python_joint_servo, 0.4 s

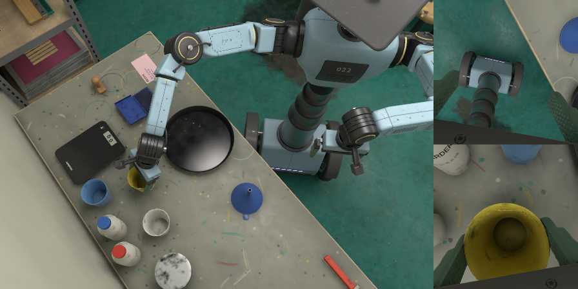R joints -50 122 21 70 -76 53 -130, 503 -630 102, 25 -29 -92, -74 -67 1, 84. L joints 120 3 -92 73 -61 98 -109, 420 -40 303, 0 0 -100, 0 -100 0, 110. Torso joints 297. Camera 811 -337 1298, -36 -4 -93, -12 99 0
right.servo_j([-0.867, 2.123, 0.360, 1.217, -1.333, 0.918, -2.277])
right.gripper.move(0.084)
left.servo_j([2.092, 0.060, -1.611, 1.278, -1.068, 1.710, -1.898])
left.gripper.move(0.110)
torso.move(0.297)

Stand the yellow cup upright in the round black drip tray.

right.servo_j([-0.492, 2.064, 0.187, 1.675, -1.567, 1.079, -1.813])
right.gripper.move(0.081)
left.servo_j([2.093, 0.060, -1.610, 1.278, -1.068, 1.711, -1.898])
